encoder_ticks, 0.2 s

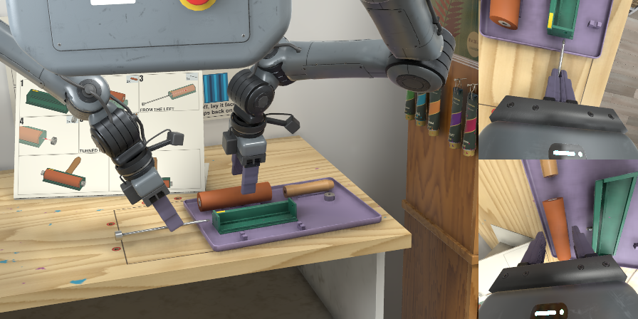R joints 41 31 -65 94 -62 -50 18, 483 -109 907, 33 9 -94, -90 -26 -34, 52. L joints 73 28 -126 107 -22 -24 -102, 348 28 879, 12 -42 -90, -96 -28 0, 4. Torso joints 649. Base. Camera -947 -81 1444, 94 -1 -33, -3 -100 -4
2509,2405,1304,3120,1347,1478,2253,52,2881,2369,612,3266,1799,1778,890,4,649,0,0,2048

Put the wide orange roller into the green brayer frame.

2506,2396,1287,3084,1399,1486,2208,52,2881,2368,612,3266,1799,1778,891,0,649,0,0,2048
